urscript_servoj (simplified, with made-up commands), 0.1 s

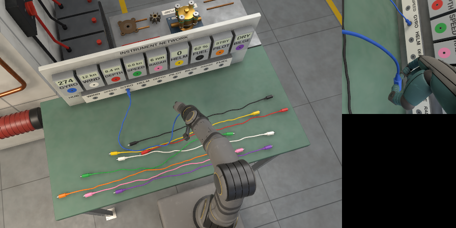R joints 34 9 31 130 47 2 -92, 483 -25 92, 20 -36 -91, 85 53 -3, 4, tips 15 27 91, 15 48 92, 5 38 52. Torso joints 580. Base. Camera 71 149 1181, 35 -10 -93, -29 -96 -1
servoj([0.5972, 0.1502, 0.5360, 2.2666, 0.8174, 0.0291, -1.6135])
rq_move(243)
set_thumb([0.015, 0.027, 0.091])
set_index([0.015, 0.048, 0.092])
set_middle([0.005, 0.038, 0.052])
set_torso([0.580])
set_base([0.000, 0.000, 0.0000])

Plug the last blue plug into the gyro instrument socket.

servoj([0.7828, 0.1549, 0.8485, 2.2442, 0.9810, 0.0760, -1.7356])
rq_move(255)
set_thumb([0.016, 0.040, 0.083])
set_index([0.018, 0.036, 0.084])
set_middle([0.005, 0.037, 0.053])
set_base([0.000, 0.000, -0.0002])
